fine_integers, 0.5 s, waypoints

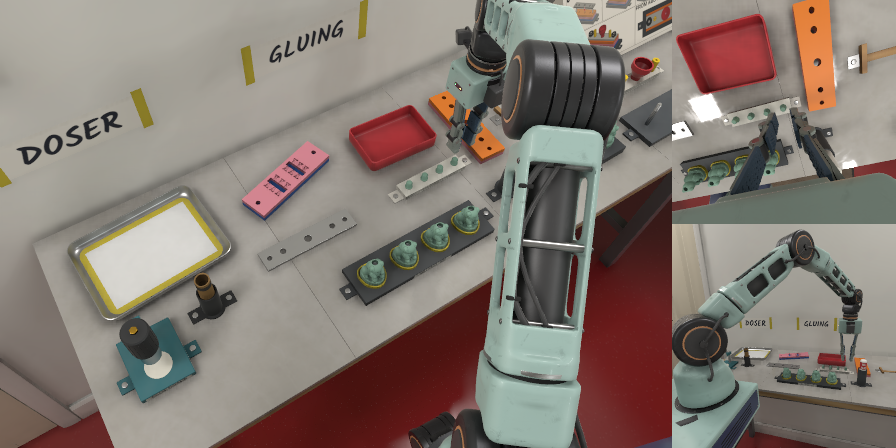R 515 -374 88, 1 1 -100, 1 -100 -1, 24. Base. Camera 37 204 906, 45 -29 -84, -52 -85 1
51457,-37427,8762,-31360,-99,-95,2378,0,0,0

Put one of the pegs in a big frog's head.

51566,-37387,6221,-31396,-67,-117,2452,31,3,1
